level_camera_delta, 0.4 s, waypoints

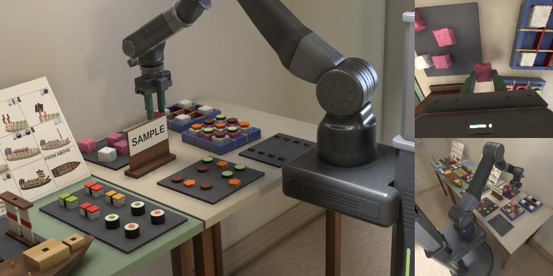R -197 703 1935, 0 100 0, 63 0 78, 37. Base. Camera 800, -2 38 93, 100 6 0

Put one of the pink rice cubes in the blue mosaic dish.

R529501607500510500497 B500500500
